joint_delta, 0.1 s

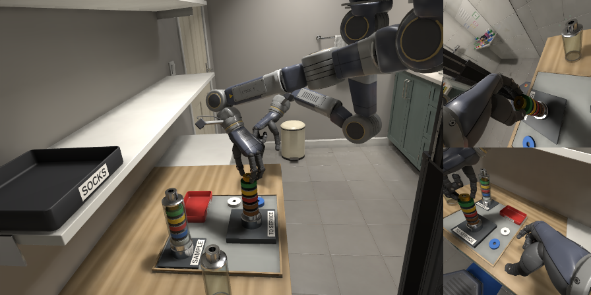R joints 37 0 4 103 43 -94 -38, 375 -267 180, -9 41 -91, 98 21 0, 44, tips 15 7 125, 16 87 126, 6 44 74, -10 40 66, -21 39 60. L joints -58 74 96 40 -99 -108 156, 425 -27 205, 1 0 -100, 75 -66 0, 33, tips 13 -22 124, 25 -71 125, 7 -70 125, -10 -42 56, -22 -42 51. Torso joints 755. Base. Camera 346 735 632, 18 -90 -40, -98 -15 -10

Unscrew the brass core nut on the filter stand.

R500500500500500499500500t500500500i500500500m501500500r500500500l500500499 L489495490505495504471506t502503500i499497500m500497500r500502506l500501504 B500500500
